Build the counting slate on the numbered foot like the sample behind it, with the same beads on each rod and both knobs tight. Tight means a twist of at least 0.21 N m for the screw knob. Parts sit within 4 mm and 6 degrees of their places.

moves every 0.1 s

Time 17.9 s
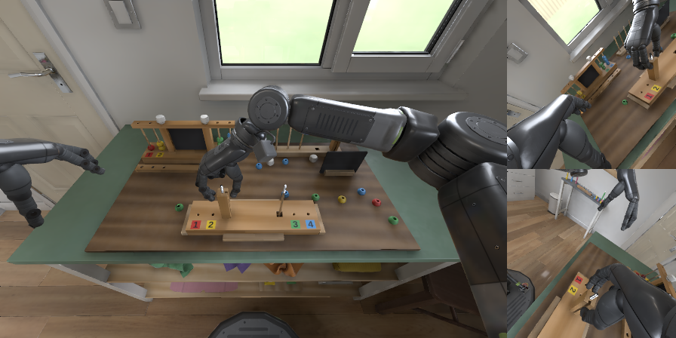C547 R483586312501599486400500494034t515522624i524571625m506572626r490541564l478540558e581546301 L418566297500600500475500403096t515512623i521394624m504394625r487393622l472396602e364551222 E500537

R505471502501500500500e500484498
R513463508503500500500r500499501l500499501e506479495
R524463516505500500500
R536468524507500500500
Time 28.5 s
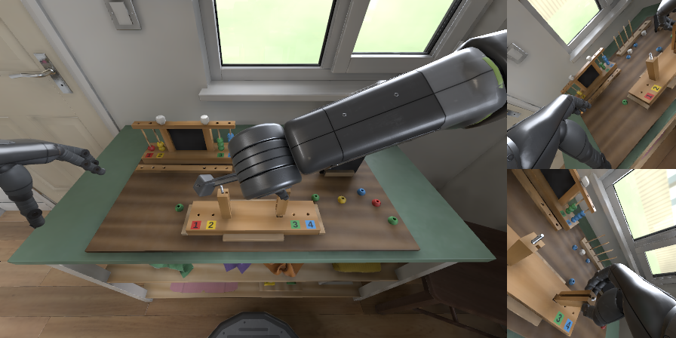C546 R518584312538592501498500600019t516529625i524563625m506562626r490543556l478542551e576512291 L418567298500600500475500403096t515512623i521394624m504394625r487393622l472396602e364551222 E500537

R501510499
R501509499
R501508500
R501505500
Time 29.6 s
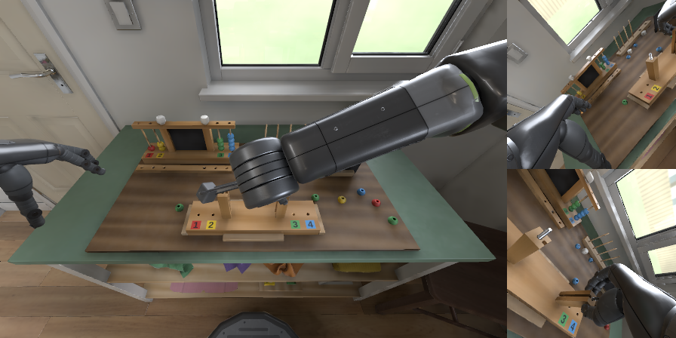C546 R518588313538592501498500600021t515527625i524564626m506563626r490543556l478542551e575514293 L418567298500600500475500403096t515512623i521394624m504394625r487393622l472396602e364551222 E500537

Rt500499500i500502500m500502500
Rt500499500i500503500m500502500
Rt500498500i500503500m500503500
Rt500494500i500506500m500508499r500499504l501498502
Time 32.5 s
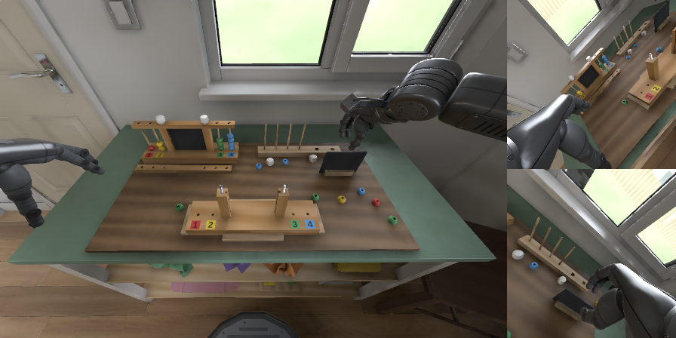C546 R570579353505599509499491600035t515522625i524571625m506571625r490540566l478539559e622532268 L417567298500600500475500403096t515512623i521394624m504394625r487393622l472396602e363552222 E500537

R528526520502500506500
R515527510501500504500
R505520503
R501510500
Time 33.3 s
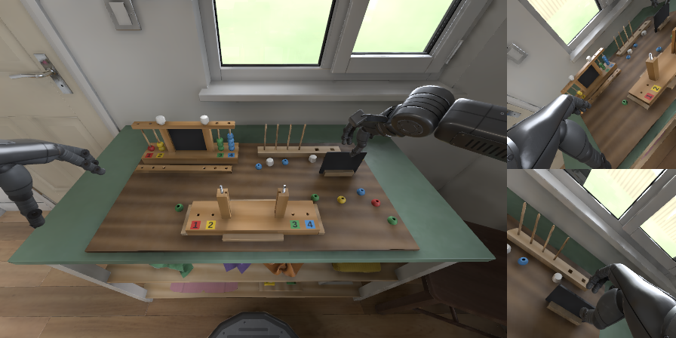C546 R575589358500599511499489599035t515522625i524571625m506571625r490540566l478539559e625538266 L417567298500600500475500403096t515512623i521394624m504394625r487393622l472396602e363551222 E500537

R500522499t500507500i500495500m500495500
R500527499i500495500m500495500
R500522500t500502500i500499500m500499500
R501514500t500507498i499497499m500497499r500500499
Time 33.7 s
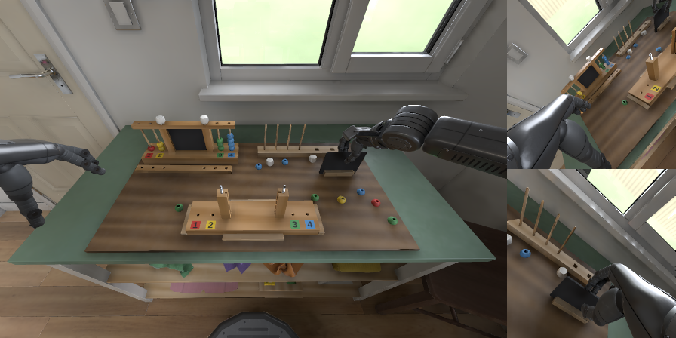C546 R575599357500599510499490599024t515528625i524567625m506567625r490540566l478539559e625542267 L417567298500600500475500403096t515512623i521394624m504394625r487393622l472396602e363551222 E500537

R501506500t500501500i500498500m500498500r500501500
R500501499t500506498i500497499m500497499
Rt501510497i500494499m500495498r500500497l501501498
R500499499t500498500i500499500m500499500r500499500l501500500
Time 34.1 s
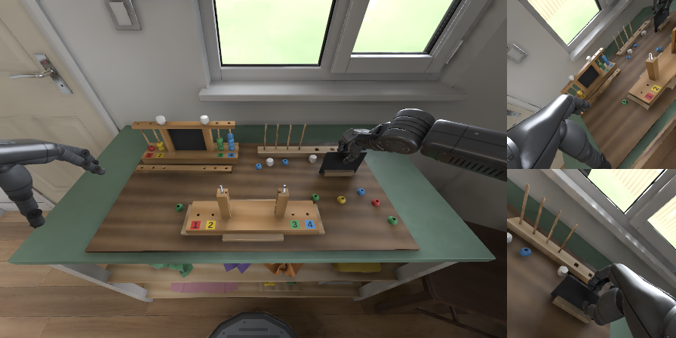C546 R575600358500599510499490599011t516536622i524562624m506562624r490541565l479539558e625543267 L417567298500600500475500403096t515512623i521394624m504394625r487393622l472396602e363551222 E500537

Ri500501501m500501501l500500501
Rt499493502r500500502
Rt500502501i500496501m500496501
Ri500495500
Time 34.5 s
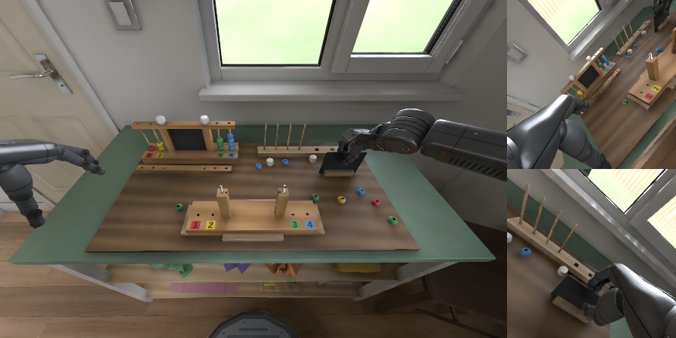C546 R575600358500599510499490599016t515531624i524562626m506562626r490540566l478539560e625543267 L417567298500600500475500403096t515512623i521394624m504394625r487393622l472396602e363551222 E500537

Rt500505500i500494500m500495500
Rt500505500i500493500m500494500
Rt500504500i500494500m500494500
Rt500504500i500493500m500494500
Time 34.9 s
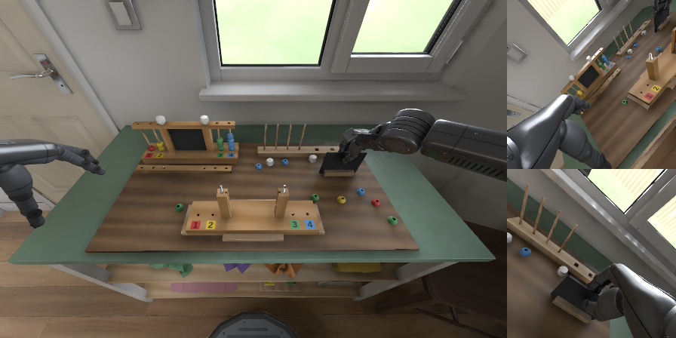C546 R575600358500599510499490599004t515536624i524555626m506556626r490540566l478539560e625543267 L417567298500600500475500403096t515512623i521394624m504394625r487393622l472396602e363551222 E500537

Rt500504500i500495499m500495499
Rt500503499m500498499
Rt501511496i498494497m499496497r500500498l501500498
Rt502519492i497492496m499493496r500500497
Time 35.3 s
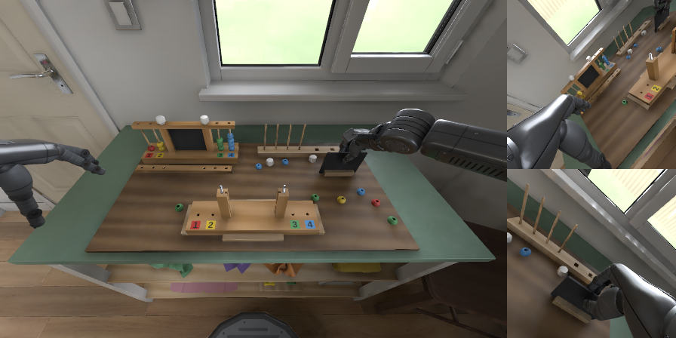C546 R575600358500599510499490599000t515538624i524552626m506553625r490540565l479539559e625543267 L417567298500600500475500403096t515512623i521394624m504394625r487393622l472396602e363551222 E500537

R500496499t502520492i497491496m499492496l501500497
R500489499i498490496m500491496r500500497l501500497e500494499
R499480499i498489496r500500497e499491499
R496472498498500500500r500500497l501500498e498487500
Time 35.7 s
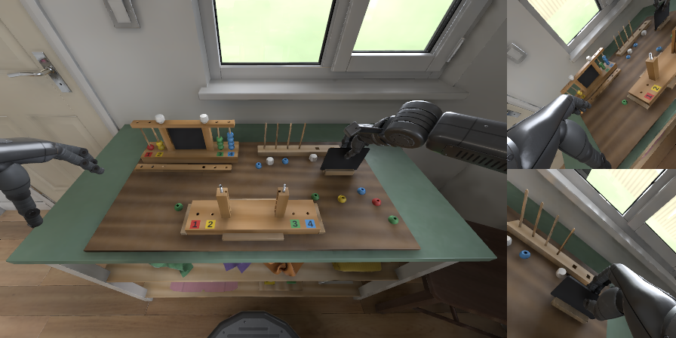C547 R575596357500599510499490599000t515539624i524552626m507553625r490540562l479539556e625540267 L417566297500600500475500403096t515512623i521394624m504394625r487393622l472396602e363551222 E500537

R487465494496500500500r500500497l500500498e495484503
R476464488493500499500e489481509
R464464483492500499500m498491495r500501497l500500498e484476513
R457466480491500499500
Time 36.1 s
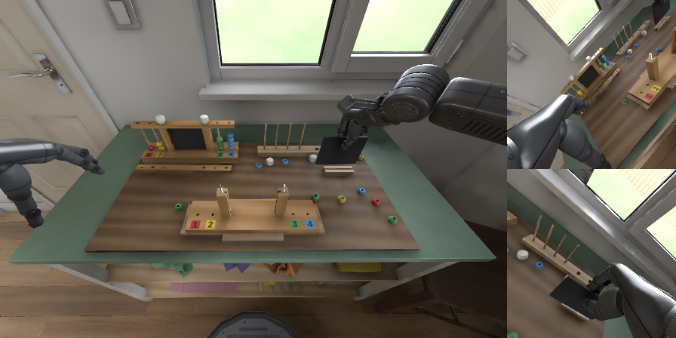C547 R564581352501600501499499600000t515539624i524552626m507553625r491540559l479539553e621533270 L417566297500600500475500403096t515512623i521394624m504394625r487393622l472396602e363551222 E500537

R454470479490500499500
R453472478490500499500r499501498l500501499
R451474477490500499500e470475519
R451476477491500500500e468474517
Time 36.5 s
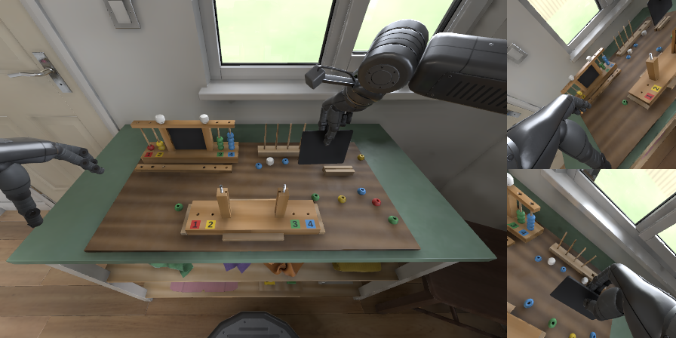C547 R545571343502599488499512599000t515539624i524552626m506553625r490541557l479540552e611523277 L417566297500600500475500403096t515512623i521394624m504394625r487393622l472396602e363551222 E500537

R450478476491500500500r500501499l500501499
R450480476490500499500
R450482476490500499500
R449484476490500499500
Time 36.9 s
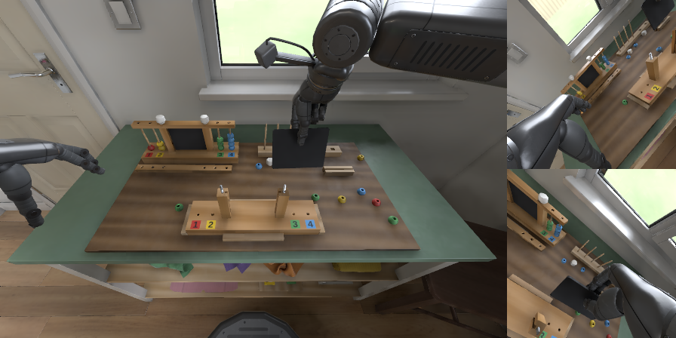C547 R525563333504597475500525597000t515539624i524552626m506553625r490542556l478541551e597515284 L417567298500600500475500403096t515512623i521394624m504394625r487393622l472396602e363551222 E500537

R449486475491501500500e457483513
R450490476491501500500e457484510
R454496477492500500500e459490510
R460504480492500500500
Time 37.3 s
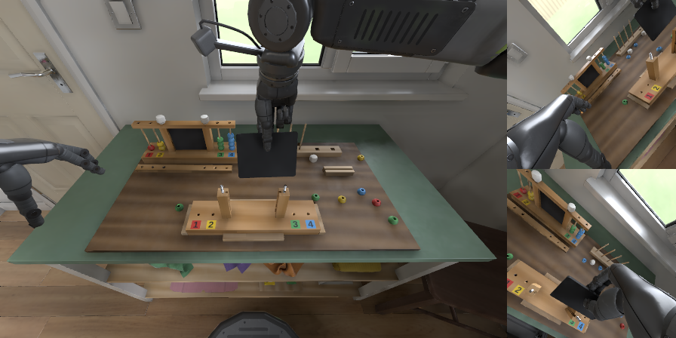C547 R506560324504593464501536593000t515539624i524552626m506553625r490542556l478541551e580509289 L418567298500600500475500403096t515512623i521394624m504394625r487393622l472396602e364551222 E500537

R472512486494500500500
R486517493496500500500
R497515497
hold
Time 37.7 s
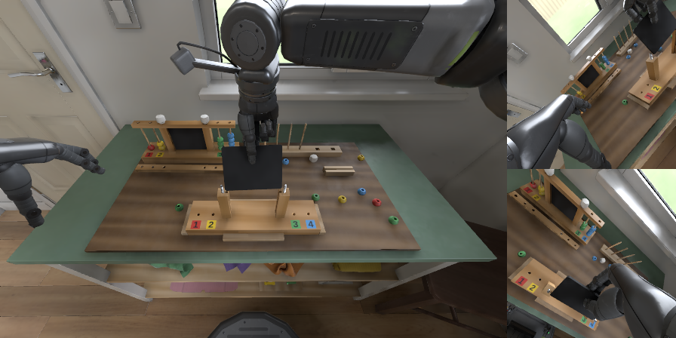C547 R500566321505591459501541591000t515539624i524552626m506553625r490542556l478541551e574512292 L418566297500600500475500403096t515512623i521394624m504394625r487393622l472396602e364551222 E500537

hold
hold
hold
R501502500499501500500
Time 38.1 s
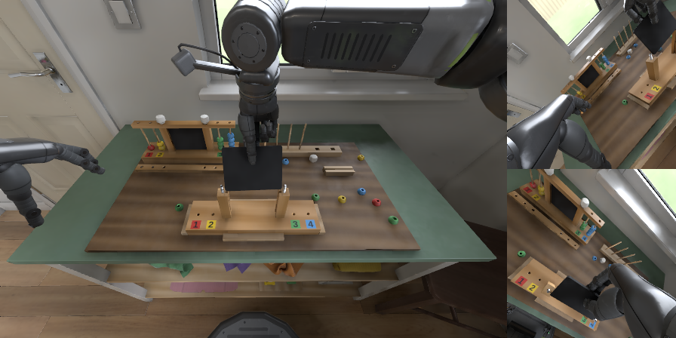C547 R500566321504591459501541591000t515539624i524552626m506553625r490542556l478541551e574512292 L418566297500600500475500403096t515512623i521394624m504394625r487393622l472396602e364551222 E500537

R501505501499502499500
R501506501499502499500
R501504500
R501502499500501499500
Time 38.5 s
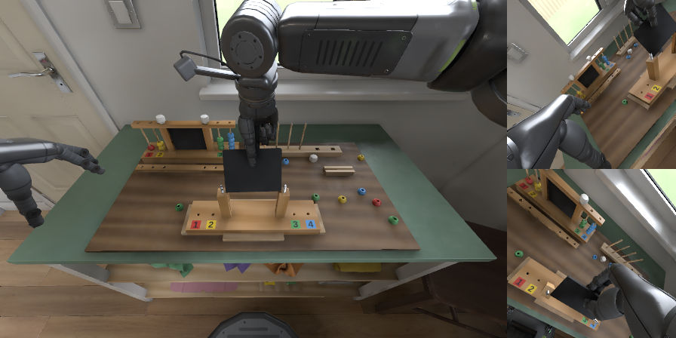C547 R500569321505591458503542591000t515539624i524552626m506553625r490542556l478541551e573513293 L418566297500600500475500403096t515512623i521394624m504394625r487393622l472396602e364551222 E500537

R502501499500502500500t503519492i496489495m500492496r500501500l500501500
R502501500500502500500
R501501501500502500500
hold
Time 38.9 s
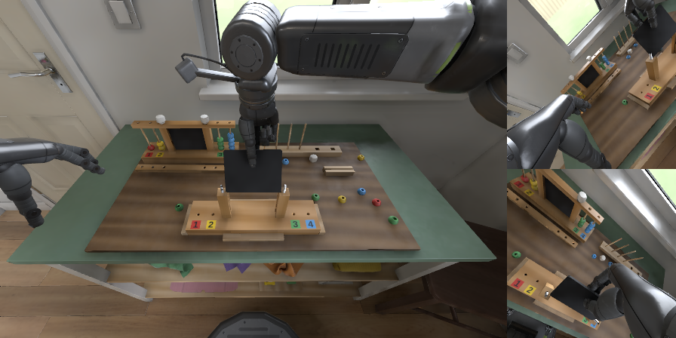C547 R500570322504591458506542591000t515539624i522552625m507553625r490543556l478542551e573513293 L418566297500600500475500403096t515512623i521394624m504394625r487393622l472396602e364551222 E500537

R500500500500501501500
R500500499500500502500
R501500499501499502500
R502499499502498502500
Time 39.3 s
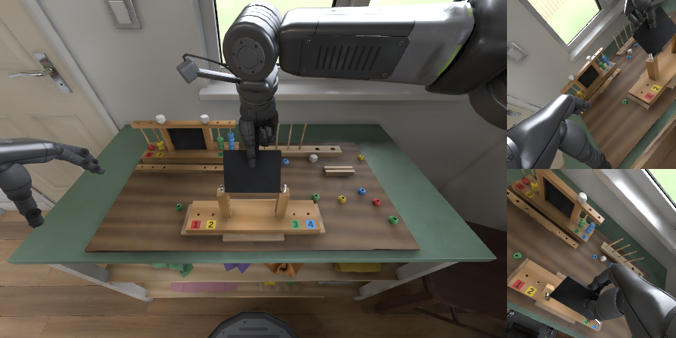C547 R500570322502591458505542591000t515539624i522552625m507553625r490543556l478542551e573514293 L418566297500600500475500403096t515512623i521394624m504394625r487393622l472396602e364551222 E500537

R502498498504497502500
R501497495508498502500
R502496492512499501500
R502496488515500501500e509486489
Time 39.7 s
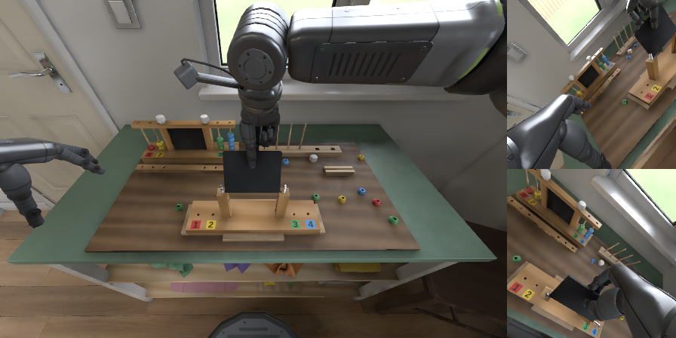C547 R500570321502594467502533594000t515539624i522552625m507553625r490543556l478542551e576512291 L418566297500600500475500403096t515512623i521394624m504394625r487393622l472396602e364551222 E500537

R502496486516500501500e507483487
R502498484517500501500
R501499485516500500500
R501500490511500500500
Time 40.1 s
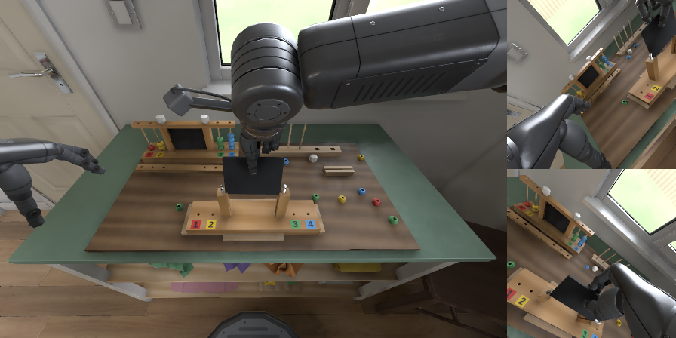C547 R501569316501600491501509600000t515539624i522552626m507553625r490543556l478542551e578506287 L418566298500600500475500403096t515512623i521394624m504394625r487393622l472396602e364551222 E500537

R501500495
hold
hold
hold
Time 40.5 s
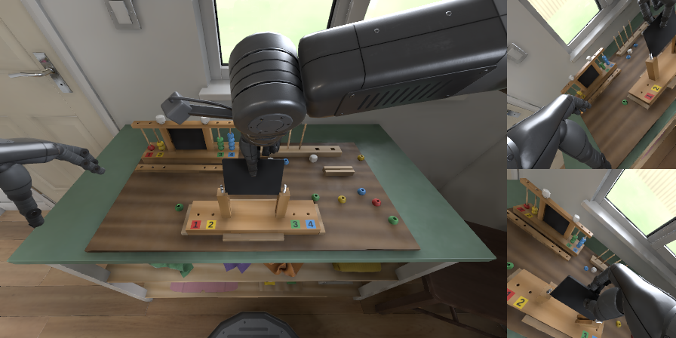C547 R501569315501600493501507600000t515539624i522552626m507553625r490543556l478542551e578505286 L418566297500600500475500403096t515512623i521394624m504394625r487393622l472396602e364551222 E500537

R501499495505500500500t502519493i499490496
R501499491510500500500
R501501491509500500500
R501504495505500500500
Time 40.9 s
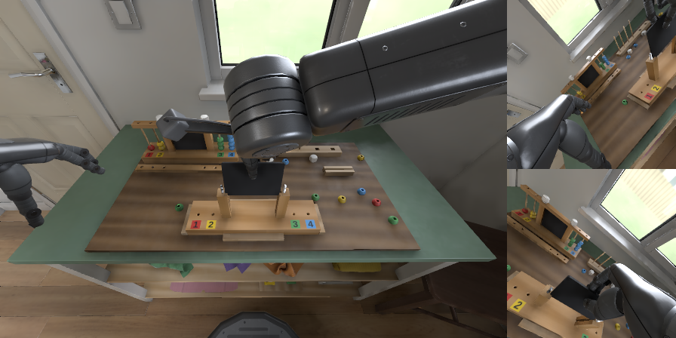C547 R501570314501600503501497600000t515539624i524552626m507553625r490543556l478542551e578503285 L418566298500600500475500403096t515512623i521394624m504394625r487393622l472396602e364551222 E500537

R501510496504500500500
R501515495505500500500
R501522496504500500500e491502505
R501526498
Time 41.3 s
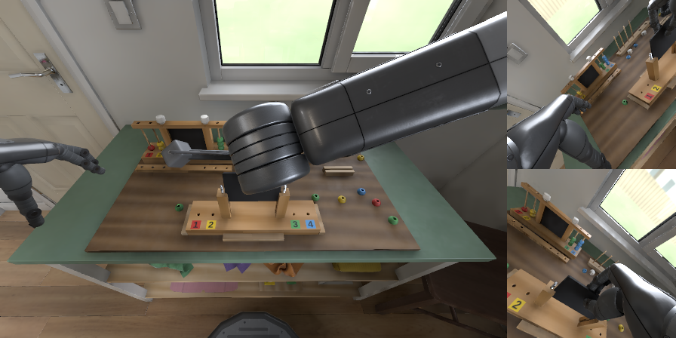C546 R501577313501600508502492600000t515539624i524552626m507553625r490543556l478542551e576504286 L418567298500600500475500403096t515512623i521394624m504394625r487393622l472396602e364551222 E500537

R501530499
R501531499
R501527500
R501522499
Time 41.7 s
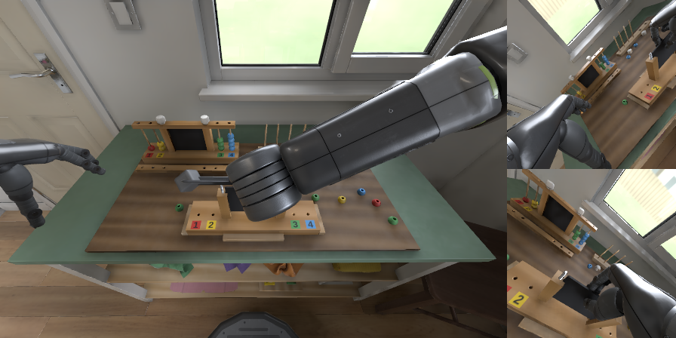C546 R501589313501600508502492600000t515539624i524552626m507553625r490543556l478542551e572509291 L418567298500600500475500403096t515512623i521394624m504394625r487393622l472396602e364551222 E500537

R501516499
R502510499
Re497500500
hold
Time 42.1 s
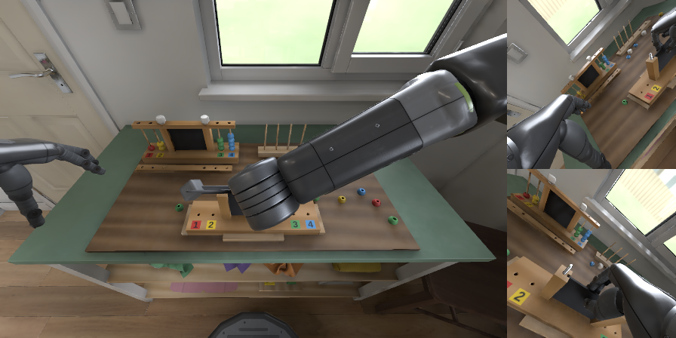C547 R501592312501600509502491600000t515539624i524552626m507553625r490543556l478542551e571512292 L418567298500600500475500403096t515512623i521394624m504394625r487393622l472396602e364551222 E500537

hold
hold
Rt502514494i498493497m499493496
Rt501505498i499498499m499498499
Rt500499500i500501500m500501500
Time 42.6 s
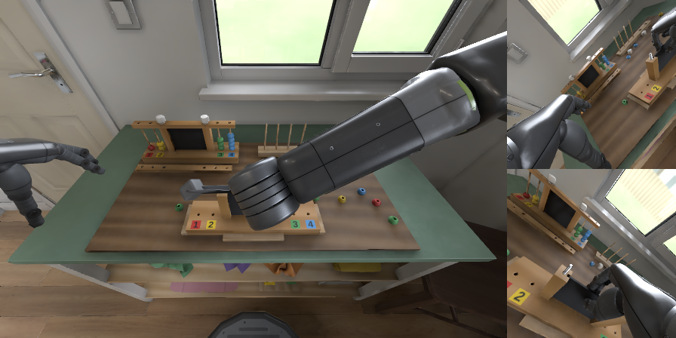C547 R501592312501600508502492600000t516538624i524552626m507553625r490543556l478542551e571511292 L418566298500600500475500403096t515512623i521394624m504394625r487393622l472396602e364551222 E500537

Rt500499500i500501500
Rt500498500i500502500m500502500
Rt500498500i500502500m500502500
Rt500495500i500507500m500507500r500499501l500499501
